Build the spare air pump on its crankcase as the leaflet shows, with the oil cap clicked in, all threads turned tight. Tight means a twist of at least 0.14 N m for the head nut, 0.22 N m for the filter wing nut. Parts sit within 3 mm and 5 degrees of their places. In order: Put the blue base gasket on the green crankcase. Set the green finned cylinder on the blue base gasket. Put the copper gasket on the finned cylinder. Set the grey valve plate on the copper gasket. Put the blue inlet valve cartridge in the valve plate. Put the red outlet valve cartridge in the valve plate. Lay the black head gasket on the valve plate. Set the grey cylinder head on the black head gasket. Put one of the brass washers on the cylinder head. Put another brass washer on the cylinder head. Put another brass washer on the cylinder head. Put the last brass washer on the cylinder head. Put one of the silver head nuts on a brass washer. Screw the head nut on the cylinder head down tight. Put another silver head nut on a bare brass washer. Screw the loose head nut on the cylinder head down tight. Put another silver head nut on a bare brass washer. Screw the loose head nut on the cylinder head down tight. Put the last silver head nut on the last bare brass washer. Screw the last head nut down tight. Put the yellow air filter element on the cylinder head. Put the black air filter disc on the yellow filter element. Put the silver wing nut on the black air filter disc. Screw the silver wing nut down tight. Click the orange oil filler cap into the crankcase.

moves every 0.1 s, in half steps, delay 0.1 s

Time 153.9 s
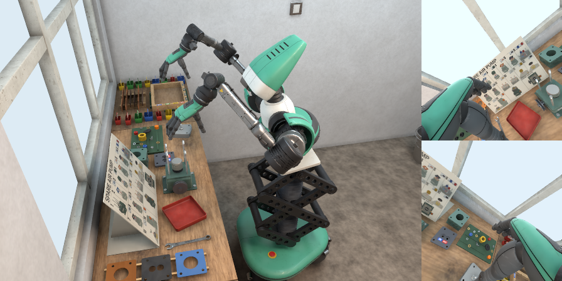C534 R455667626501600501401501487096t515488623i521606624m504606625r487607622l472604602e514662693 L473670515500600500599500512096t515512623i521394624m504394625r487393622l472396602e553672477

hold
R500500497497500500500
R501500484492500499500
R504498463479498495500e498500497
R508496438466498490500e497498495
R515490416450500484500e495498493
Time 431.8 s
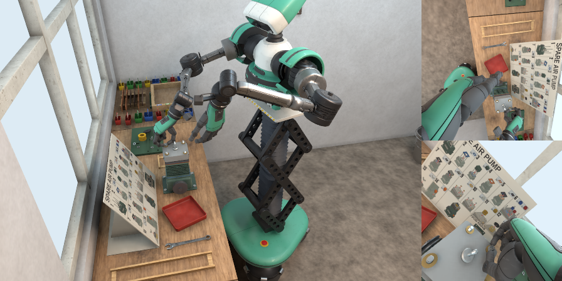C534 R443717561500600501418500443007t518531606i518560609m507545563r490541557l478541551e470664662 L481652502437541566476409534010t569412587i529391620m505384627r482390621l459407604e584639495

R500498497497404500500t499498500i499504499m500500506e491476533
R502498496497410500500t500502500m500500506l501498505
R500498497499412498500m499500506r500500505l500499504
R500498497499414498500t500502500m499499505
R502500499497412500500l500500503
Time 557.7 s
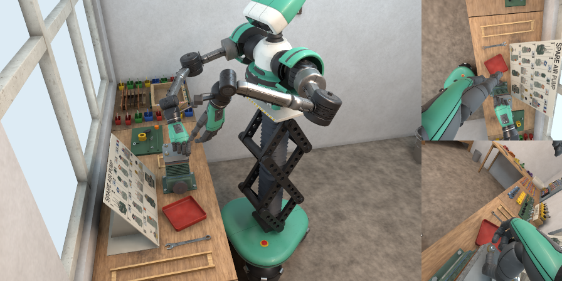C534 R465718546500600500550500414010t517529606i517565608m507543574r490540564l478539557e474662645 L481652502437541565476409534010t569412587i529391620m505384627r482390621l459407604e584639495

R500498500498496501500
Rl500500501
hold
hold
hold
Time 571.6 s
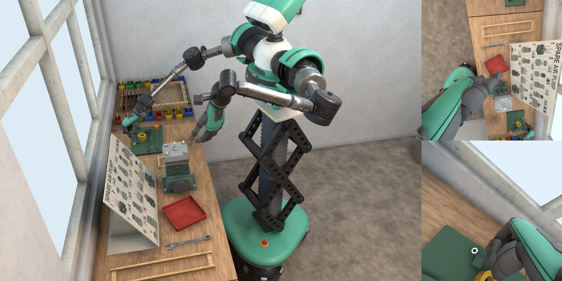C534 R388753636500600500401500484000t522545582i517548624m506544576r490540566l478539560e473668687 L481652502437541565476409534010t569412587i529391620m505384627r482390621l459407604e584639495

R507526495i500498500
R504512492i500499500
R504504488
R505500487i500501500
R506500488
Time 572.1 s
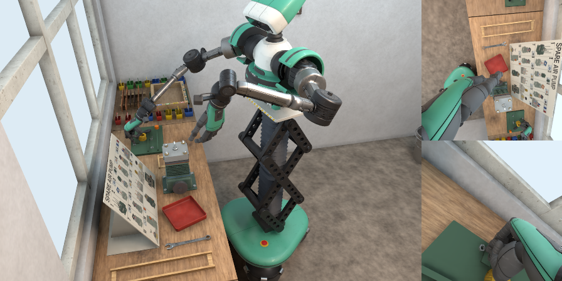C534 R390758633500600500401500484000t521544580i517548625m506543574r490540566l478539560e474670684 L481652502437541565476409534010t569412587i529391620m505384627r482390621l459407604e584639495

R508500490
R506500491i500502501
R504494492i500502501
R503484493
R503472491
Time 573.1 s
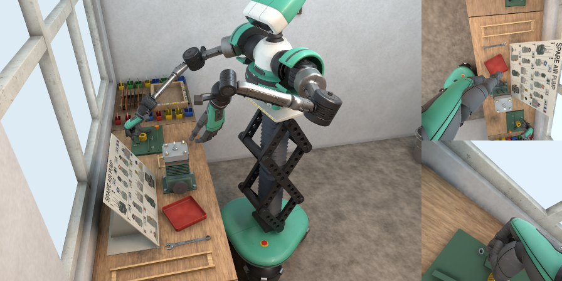C534 R392752629500600500401500484000t521544580i518548625m506543574r490540566l478539560e473668686 L481652502437541566476409534010t569412587i529391620m505384627r482390621l459407604e584639495

Rt500501501i499502500
Rt500499515i498515503
Rt497484537i497536504
Rt495456541i498549500l501500500
Rt495450528i500542496
Rt497459508
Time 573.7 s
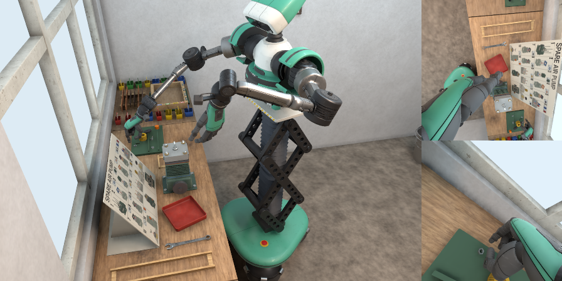C534 R392752629500600500401500484018t518529616i515581629m506543574r490540566l478539560e473668686 L481652502437541566476409534010t569412587i529391620m505384627r482390621l459407604e584639495

Rt499480498
hold
hold
R500502500500492500500t500508501i500495501
R499504498500482500500t500514501i500489501
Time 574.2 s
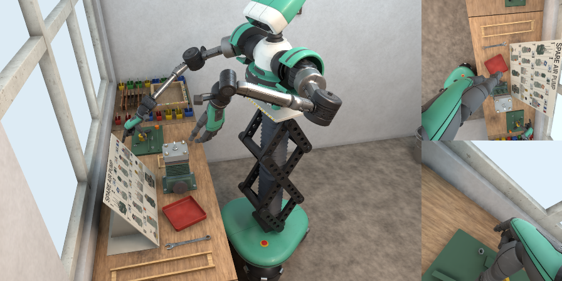C534 R392752629500600500401500484071t515488623i515605624m506543574r490540566l478539560e473668686 L481652502437541565476409534010t569412587i529391620m505384627r482390621l459407604e584639495

R499508498500474500500t500515499i500489501
R502508499500470500500t500512494i500488496
R502508499500468500500t500511487i500487487
R500508497500468500500t501511484i501486483
R500508497500474500500t501509488i501489487
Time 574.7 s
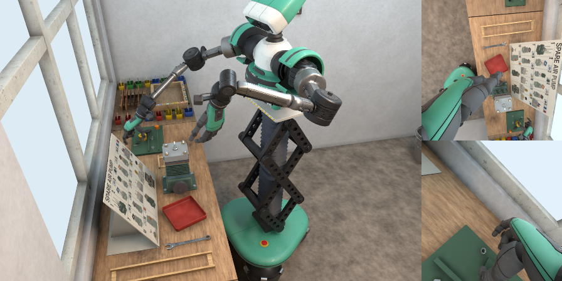C534 R392754628500600501409500459037t516511616i516583617m506543574r490540566l478539560e473669686 L481652502437541565476409534010t569412587i529391620m505384627r482390621l459407604e584639495

R499504498498480501500t501511493i501490494
Rt501510498i501490499e498496497
R500500500500496500500t500505500i500495500
Rt500501500i501495500
hold
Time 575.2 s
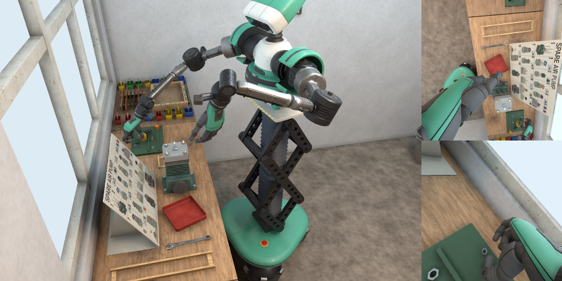C534 R392755628500600500414500448018t517524607i517569608m506543574r490540566l478539560e473669685 L481652502437541565476409534010t569412587i529391620m505384627r482390621l459407604e584639495

Ri500498500
Rt501503500
R500504500500502500500t501504500
R500518500500508500500t500503499i501496499r500500499l501501499
R500530500500510500500t499500500i500499500r500501500l501500500
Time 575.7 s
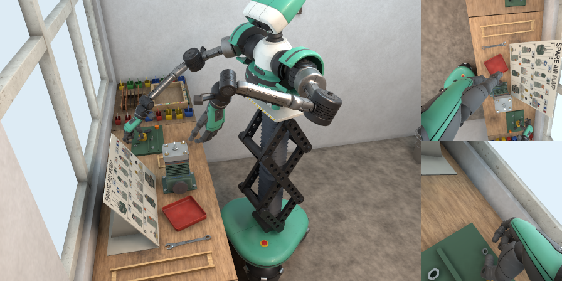C534 R392757628500600500413500450013t518526606i517566608m506543574r490540566l479539560e473669684 L481652502437541565476409534010t569412587i529391620m505384627r482390621l459407604e584639495

R501532502t500502499i501497499
R500528500500502500500t500501500i499502500
R500520500
R500512500
hold
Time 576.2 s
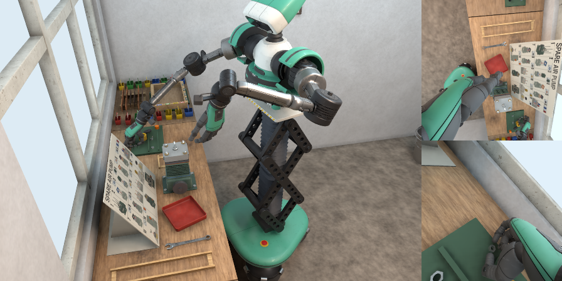C534 R392763628500600500412500453012t517528606i517566607m506543574r490541566l479539560e474673680 L481652502437541565476409534010t569412587i529391620m505384627r482390621l459407604e584639495

R501504502i500501501
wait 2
Rt500504500i500497501
Ri500496501
hold
Rt500503501i500496501
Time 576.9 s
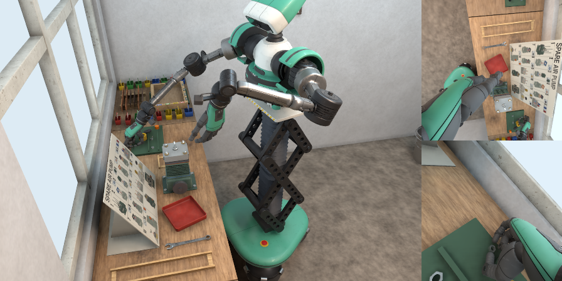C534 R392763628500600500412500453008t517531606i518564607m506543574r490541566l479539560e474673680 L481652502437541566476409534010t569412587i529391620m505384627r482390621l459407604e584639495

Ri500496501
Rt500502500i500496500
Rt500502499i500495500
Rt500503499i500495500
Rt500499500i500499500
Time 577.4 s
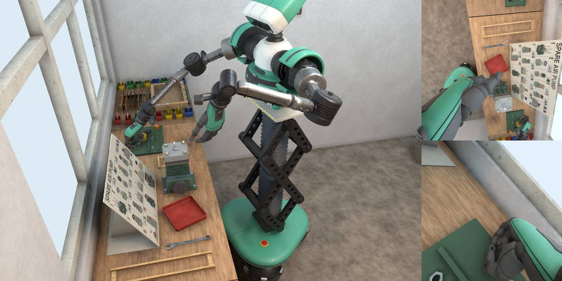C534 R392763628499600500412500453003t517533606i518559608m506543574r490541566l479539560e474673680 L481652502437541566476409534010t569412587i529391620m505384627r482390621l459407604e584639495

Rt501501499i501498499m500500499r500500499l500501499
Rt501502498m500500497r500500497l500500497
Rt501504498i501497499
R503502500m500500497r500500497l501500497
R503496500i500496499m500500497r500500497l501501497
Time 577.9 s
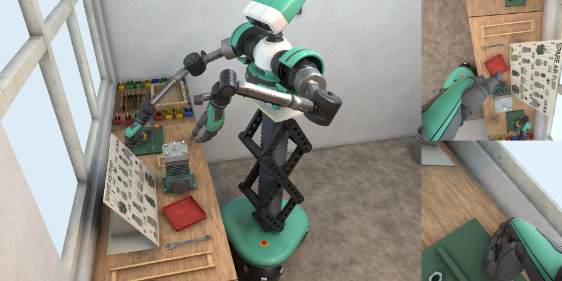C534 R392763628500600500412500453002t518534605i519559607m506543572r490541564l479539558e474673680 L481652502437541566476409534010t569412587i529391620m505384627r482390621l459407604e584639495

R501490502m500500497
R498482501m500500497r500500497l500500498
R500474500t500503499m500500497r500500497l500500498
R500464500
R501466502m500501498r500501498l500501499
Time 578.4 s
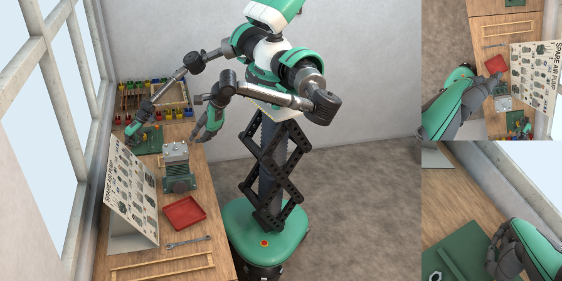C534 R392760628500600500412500453002t518534606i518558608m506543567r490540560l479540554e474671682 L481652502437541566476409534010t569412587i529391620m505384627r482390621l459407604e584639495

R502480499
R500494500
Ri501496498m500500499r499501499l500501499
hold
R503492498500498500500
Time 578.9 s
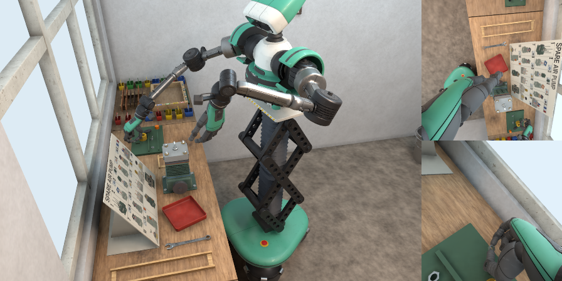C534 R392755628500600500412500453002t518534606i519558608m506544565r490542558l478541552e473669685 L481652502437541566476409534010t569412587i529391620m505384627r482390621l459407604e584639495

R509468492500490500500
R512440486500482500500
R519416482500476500500e496456537
R524404478500472500500e497452538
R526400477500470500500e502458535
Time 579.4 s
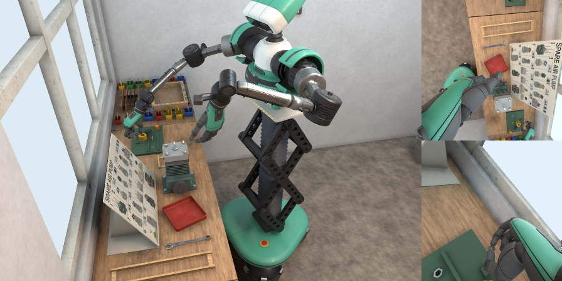C534 R395741625499600500419500441002t518534606i519558608m506544564r490542557l478541552e473661693 L481652502437541566476409534010t569412587i529391620m505384627r482390621l459407604e584639495

R526400477500470500500e502464528
R527406476499468498500e502466520
R532420476500464497500
R534438472499462498500
R534460472500462500500
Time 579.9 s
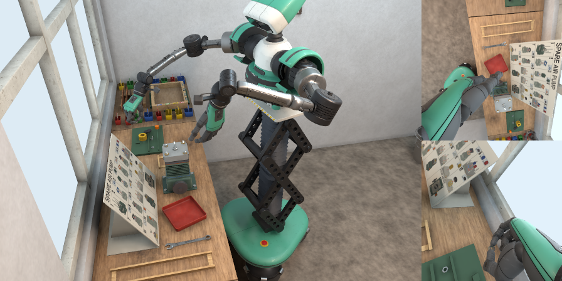C534 R403718618499600500441500420002t518534606i519558608m506544564r490542557l478541552e473653698 L481652502437541566476409534010t569412587i529391620m505384627r482390621l459407604e584639495

R534480472500462500500
R534490472499462498500
R534496472499464498500
R535498470500464500500
R535500470500462500500
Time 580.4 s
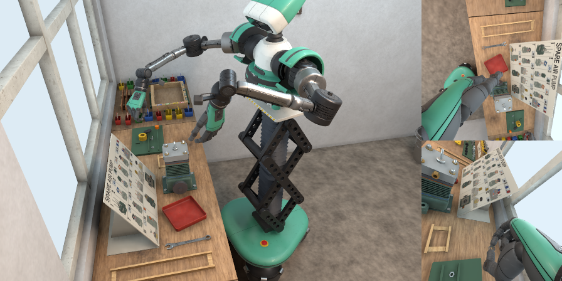C534 R412713610499600500471500404002t518534606i519558608m506544564r490542557l478541552e472655695 L481652502437541566476409534010t569412587i529391620m505384627r482390621l459407604e584639495

R534500472500462497500
R533500470500464497500
R534500469500464500500
R534500472500464500500e493502473
R535500470500464500500e492500471
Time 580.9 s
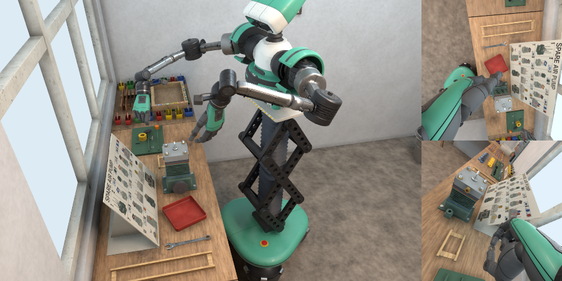C534 R421714602500600500506500400002t518534606i519558608m506544564r490542557l478541552e471657688 L481652502437541565476409534010t569412587i529391620m505384627r482390621l459407604e584639495

R534498472500464500500e493502469
R534500472500464500500e493504466
R534498469499464498500
R534500469499464498500
R535500470500464500500
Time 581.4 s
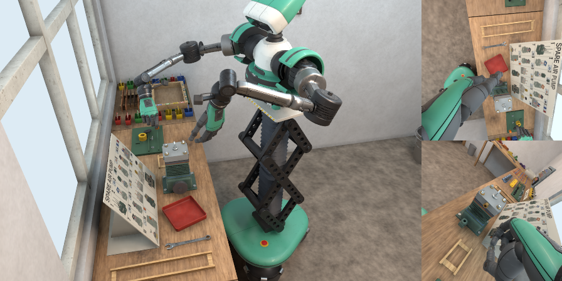C534 R430714594500600499539499408002t518534606i519558608m506544564r490542557l478541552e469658679 L481652502437541565476409534010t569412587i529391620m505384627r482390621l459407604e584639495

R534498472500464500500
R534498472500464500500
R534498469500464500500
R534500469500464500500
R534500472500462500500t499503500i500495497
